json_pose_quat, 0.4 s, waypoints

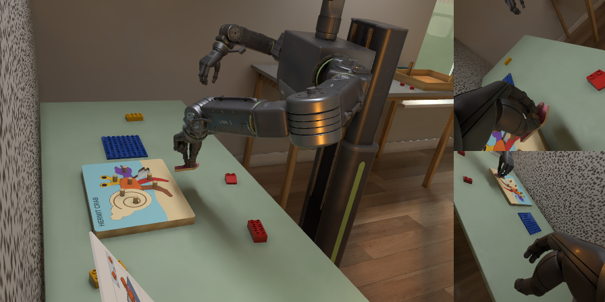R 302 -372 183, 2 -3 -100, 81 58 -1, 35, tips 13 15 105, 20 63 105, 6 63 106, -8 33 55, -18 33 50. L 430 119 90, 0 0 -100, -18 98 0, 7, tips 13 -30 105, 20 -49 105, 5 -49 105, -8 -34 54, -18 -33 49. Base. Camera 587 1044 573, -24 -87 -42, -97 21 12
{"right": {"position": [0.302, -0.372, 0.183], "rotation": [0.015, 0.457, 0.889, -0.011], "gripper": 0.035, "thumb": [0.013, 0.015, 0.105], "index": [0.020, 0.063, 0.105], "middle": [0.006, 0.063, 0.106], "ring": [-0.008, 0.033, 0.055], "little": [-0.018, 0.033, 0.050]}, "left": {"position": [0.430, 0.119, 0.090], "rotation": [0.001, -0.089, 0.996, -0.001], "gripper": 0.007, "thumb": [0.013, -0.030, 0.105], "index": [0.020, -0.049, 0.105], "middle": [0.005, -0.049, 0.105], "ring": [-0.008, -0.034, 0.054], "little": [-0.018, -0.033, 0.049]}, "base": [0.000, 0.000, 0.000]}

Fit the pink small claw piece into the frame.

{"right": {"position": [0.302, -0.372, 0.182]}, "left": {"position": [0.536, 0.071, 0.081], "rotation": [0.010, -0.392, 0.920, -0.005], "gripper": 0.000, "thumb": [0.013, -0.032, 0.104], "index": [0.020, -0.048, 0.105], "middle": [0.005, -0.048, 0.104]}}
